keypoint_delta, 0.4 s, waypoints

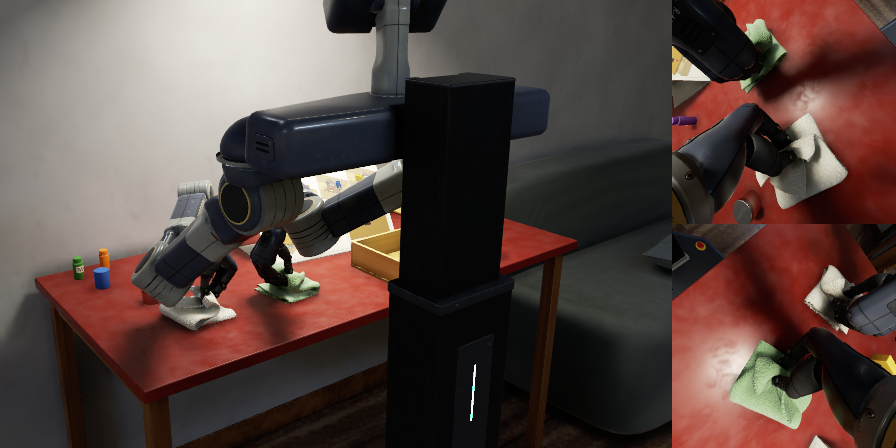R -122 652 1539, 32 90 29, -66 43 -61, 3, tips 16 29 125, 21 47 124, 8 48 126, -13 47 122, -28 49 110. L -279 652 1444, -32 90 -30, -65 -43 -62, 1, tips 16 -29 124, 21 -47 124, 5 -45 125, -12 -47 122, -27 -49 109. Base. Camera 1452, 0 31 95, 100 0 0

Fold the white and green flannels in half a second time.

R501498501531483529458525461t500475501i502545503m497541502r498547502l497544498 L499498499467481469542526541t500527502i500454503m499456503r498453502l496459499 B500500500
